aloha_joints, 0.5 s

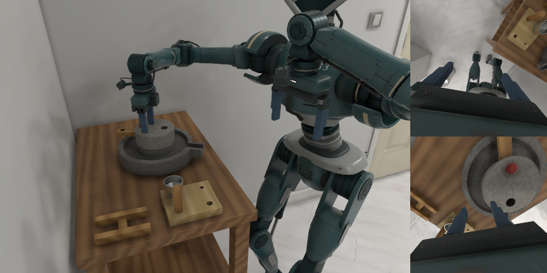R joints 83 61 -75 99 -92 99 83, 465 -328 180, 0 0 -100, -72 -70 0, 53. L joints 108 45 -71 122 -61 108 -96, 317 156 332, 0 0 -100, 0 -100 0, 110. Torso joints 432. Base. Camera 847 567 666, -49 -72 -49, -82 58 -3
[1.887, 0.782, -1.245, 2.127, -1.067, 1.894, -1.674, 1.00, 1.451, 1.069, -1.317, 1.725, -1.605, 1.723, 1.447, 0.48, 0.432, 0.000, 0.000, 0.000]

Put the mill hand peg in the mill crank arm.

[1.886, 0.783, -1.245, 2.127, -1.067, 1.893, -1.675, 1.00, 1.450, 0.770, -1.332, 1.674, -1.641, 1.727, 1.689, 0.48, 0.432, 0.000, 0.000, 0.000]
